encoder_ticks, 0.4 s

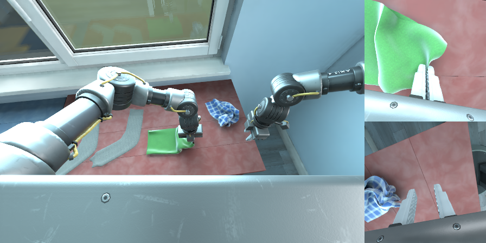R joints 88 44 -124 121 -59 -19 72, 389 -302 923, 0 1 -100, -100 0 0, 32. L joints 68 -5 -112 80 -60 -17 -7, 405 -48 828, -1 -11 -99, -1 -99 11, 2. Torso joints 872. Base. Head 0 61. Camera 116 -1 1549, 48 0 -88, 0 -100 0
3047,2543,633,3422,1382,1834,2870,32,2824,1988,769,2957,1366,1857,1971,2,872,0,0,2048,2048,2746

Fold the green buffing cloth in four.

3047,2542,634,3421,1381,1834,2872,32,2795,1883,745,2802,1344,1887,1950,1,872,0,0,2048,2048,2746
